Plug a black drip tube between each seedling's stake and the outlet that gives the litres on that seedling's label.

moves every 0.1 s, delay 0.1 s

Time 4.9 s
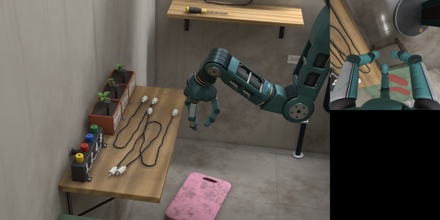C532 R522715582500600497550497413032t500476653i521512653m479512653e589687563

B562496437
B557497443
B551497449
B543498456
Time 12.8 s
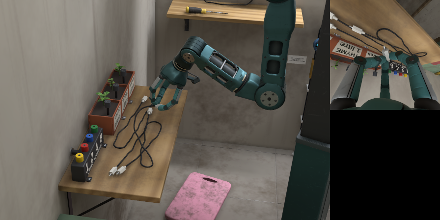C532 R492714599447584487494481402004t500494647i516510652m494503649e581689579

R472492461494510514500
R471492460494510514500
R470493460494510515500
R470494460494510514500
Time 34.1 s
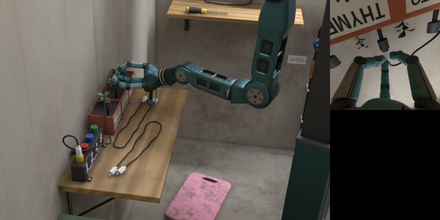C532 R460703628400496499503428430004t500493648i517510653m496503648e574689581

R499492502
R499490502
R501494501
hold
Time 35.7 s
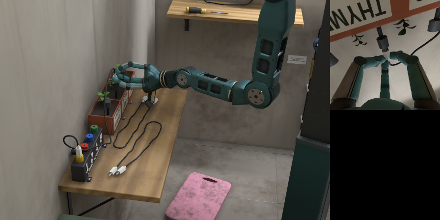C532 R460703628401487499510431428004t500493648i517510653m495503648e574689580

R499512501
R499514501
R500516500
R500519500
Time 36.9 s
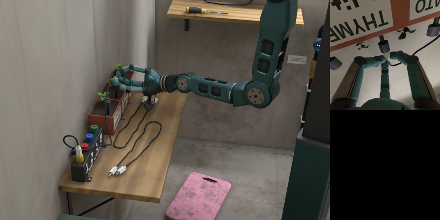C532 R461705628401485499511431428004t500494648i517510653m495503649e573689581

R498502501
hold
hold
R498501501
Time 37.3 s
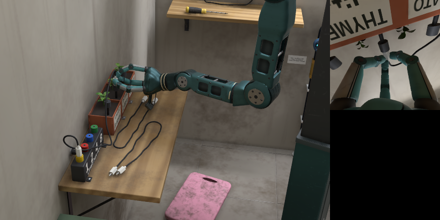C532 R461705628401487499510431428004t500493648i517510653m496503648e574689580

R498499501
R498497501
hold
R499496501
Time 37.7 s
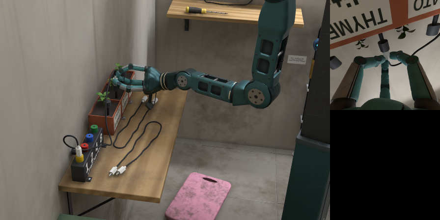C532 R461705628401488499509431429004t500493648i517510653m496502648e574689580

hold
hold
R499497501
hold
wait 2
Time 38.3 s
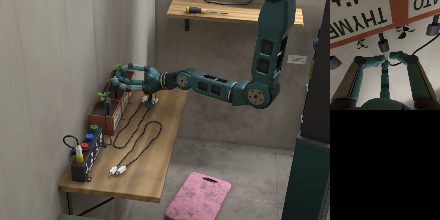C532 R461704628401488499509431428004t500493648i517510653m496502648e574689580

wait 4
R499499501t500523483i458476462m530483469
Rt500508494i473484481m514492487
R500500501t500490503i495497496m492505501
Rt500483505i504502500m483510504
Rt500481506i504502500m481511505
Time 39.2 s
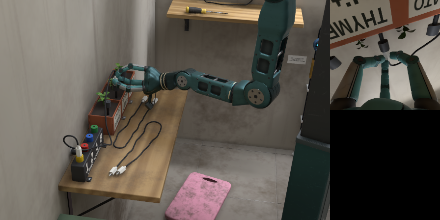C532 R461704628401488499510431428009t500489648i518510653m494504648e574689580

Rt500488503i504502500m483510505
R506498500t500497501m494503502
R513494500t500501500i501500500m501500500
R526486501501499498500i499500500
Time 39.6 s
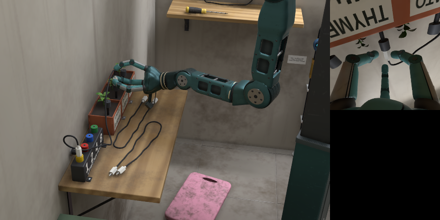C532 R462703628401488499510431428036t500474653i522513652m476514653e576689579

R536480502502498496500
R537479503504496492500
R532481505506494488500
R527485506508493486500
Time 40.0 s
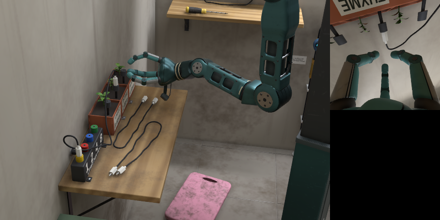C532 R477696629400497494506433426033t500475653i521512652m479512653e582688573

R522488507508492486500
R519490508508492485500
R518491508507493485500
R516493507507493486500
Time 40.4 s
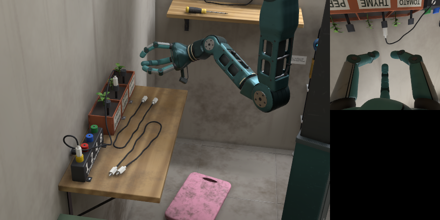C532 R486691632403520484501442418032t500475653i521512652m479512652e578689576

R513495508508493486500
R510497508508493485500
R508499508507493485500
R506501508507493486500
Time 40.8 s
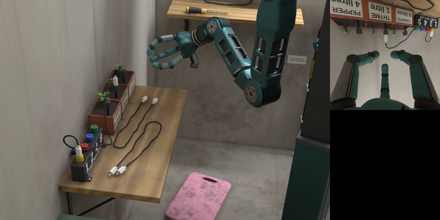C532 R492690635412543479498452412032t500475653i521512652m479512652e572689584

R504502508507493486500
R502504507508493485500
R500506506508492485500
R498508505507492486500
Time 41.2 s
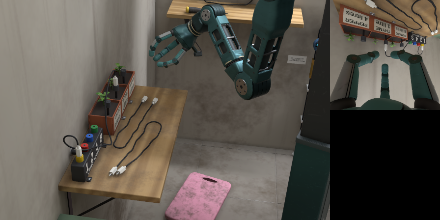C532 R494692638426563476499463407032t500475653i521512652m479512652e566687593

R497510505507493486500
R497512505508493485500
R496513505508493485500
R495515504508493486500
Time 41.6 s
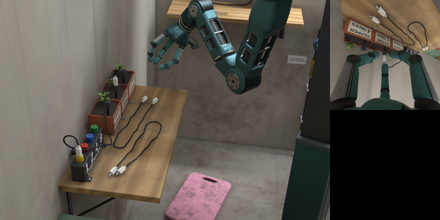C532 R494697641445580477503474404032t500475653i521512652m479512652e559686597

R494518503508493486500
R494521502508493485500
R494522502508493485500
R494525502508494486500
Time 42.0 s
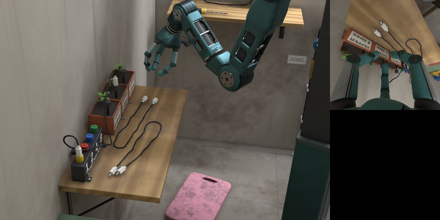C532 R492706642466593482509484402032t500475653i521512652m479512652e554684598

R495528501508494486500
R495530500507493486500
R496531500507493487500
R497527500506494489500
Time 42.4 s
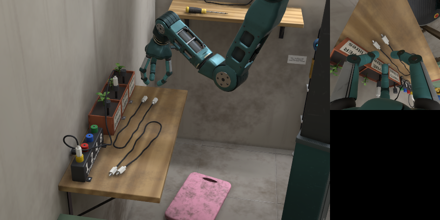C532 R490718643489599491516493402032t500475653i521512652m479512652e550684596

R499520499505496492500
R500510500503498496500
R500504500
R500500500
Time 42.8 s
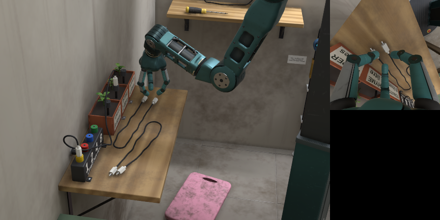C532 R490726643499600497521497402032t500475653i521512652m479512652e549684595

hold
hold
hold
R501506500
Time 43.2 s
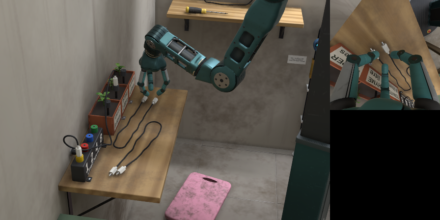C532 R490726643499600497521497402032t500475653i521512652m479512652e549684595

R501513501
R501517501
R501517500
R501516500
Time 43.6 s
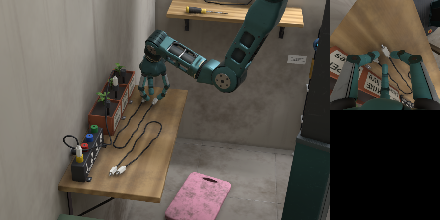C532 R491732643499600496521497402032t500475653i521512652m479512652e551684594

R500513500
R500509500
R500506500
R500505499
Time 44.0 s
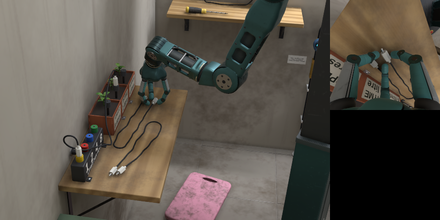C532 R490736643498600497521498402031t500477652i521512652m479512652e551684594

Rt500499500
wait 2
Rt500501501i498499500m502499500
Rt500503501i496498500m504497500
hold
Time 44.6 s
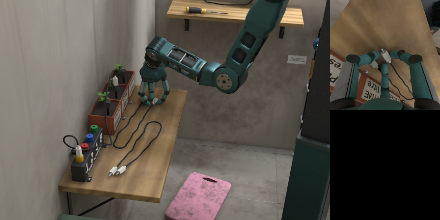C532 R490736644499600497521498402030t500477652i521512652m480512652e551684594

Rt500505500i496498500m504497500
Rt500505500i496498500m505497500
Rt500505500i496498500
Rt500500499i501500500m505497500
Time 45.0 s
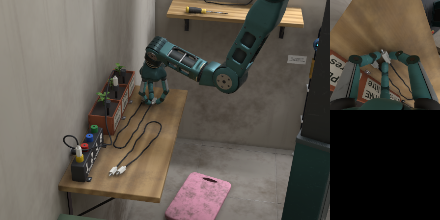C532 R490736644498600498521498402021t500480653i517510653m485509653e551684594

Rt500499500m505497500
Rt500508497i490494496m509495496
Rt500523489i473484483m525485481
Rt500534478i460477465m537478463
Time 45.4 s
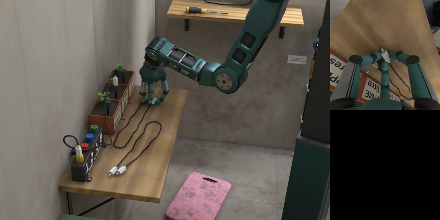C532 R490736643499600497521498402014t500485651i516509652m489506652e551684594

Rt500533476i457475459m539477458
Rt500522485i460477465m534481467
Rt500521486i459476464
R501503499t500521485i458476463m533481467
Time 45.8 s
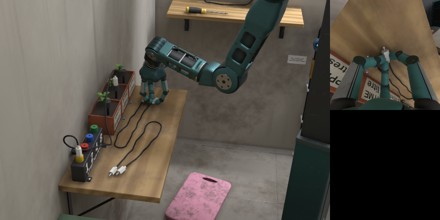C532 R490736643499600497521497402005t500494646i516509652m493504649e551684594

R501500499t500522484i458476461m534481465
R501496499i457475460m534480464
R501490500t500523482i456475458m535480463
R500485500t500519487i460477466m530483471
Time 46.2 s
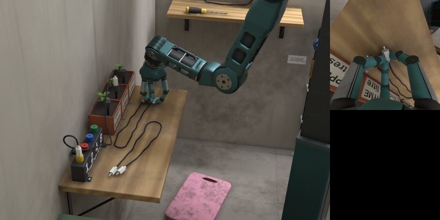C532 R491734643499600496521497402004t500494646i517510652m494503649e551684594

R500481500t500514491i465480473m525486478
R500480500t500516490i463479471m526485476
R500487500t500519487i460477466m530483471
Rt500522484i457475460m533481466
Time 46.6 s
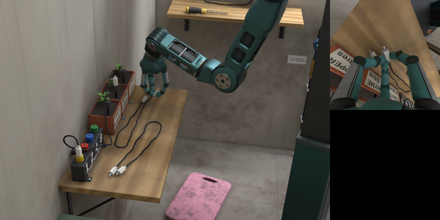C532 R491727643499600497521497402005t500494647i517510653m494503649e550684595

Ri457475461
Rt500517488i462478469m528484474
R500499500500500501500t500514490i465480473m525486478
R503494500498502504500
R506488500495504507500t500514491
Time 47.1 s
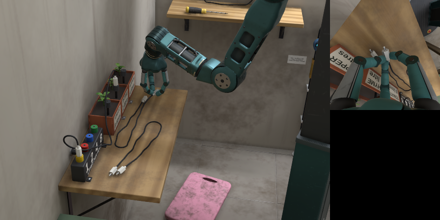C532 R491726643497600496521497402005t500494647i517510653m494503649e551684595

R507482500493505510500
R507479501492507513500
R504478502492508514500
R501477503492507514500
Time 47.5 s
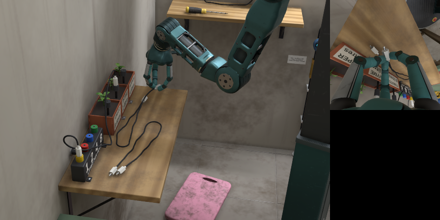C532 R493718643480597487513489401005t500494647i517510653m494503649e555685596

R498478504491507514500
R495479505491507514500
R492480506491507514500
R491480506491507514500
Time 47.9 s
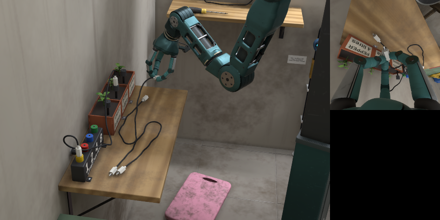C532 R491708644458588478506478403005t500494647i517510653m494503649e557685599

R490482506492507514500
R488483507492507514500
R486485507491508514500
R485486507491508514500
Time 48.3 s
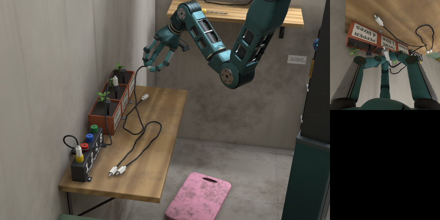C532 R485700647438574473501466406005t500494647i517510653m494503649e557684602

R485488507492507514500
R485490507492507514500
R485492507492507514500
R484494507491508514500
